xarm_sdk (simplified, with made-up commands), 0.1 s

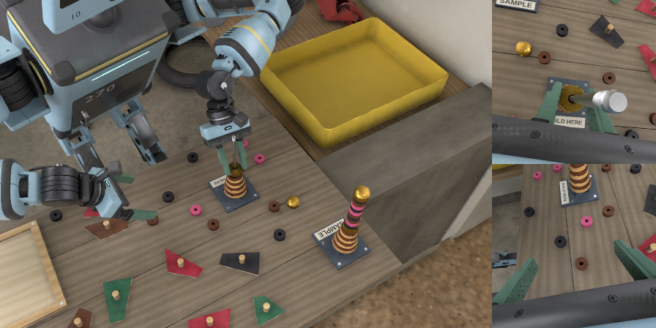R 451 -159 117, 12 70 -71, 99 -16 0, 110. L 535 65 120, 52 -16 -84, -30 -95 -1, 35. Base. Camera 1081 -412 1033, -46 43 -78, 67 74 1
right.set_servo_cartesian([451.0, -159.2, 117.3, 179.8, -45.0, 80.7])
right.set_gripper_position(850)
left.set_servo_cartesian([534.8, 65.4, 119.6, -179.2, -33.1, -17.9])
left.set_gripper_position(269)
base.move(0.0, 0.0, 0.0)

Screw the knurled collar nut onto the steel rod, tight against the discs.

right.set_servo_cartesian([451.2, -159.3, 117.1, 179.8, -44.9, 80.7])
left.set_servo_cartesian([534.5, 65.0, 118.6, -178.9, -32.7, -33.1])
left.set_gripper_position(369)
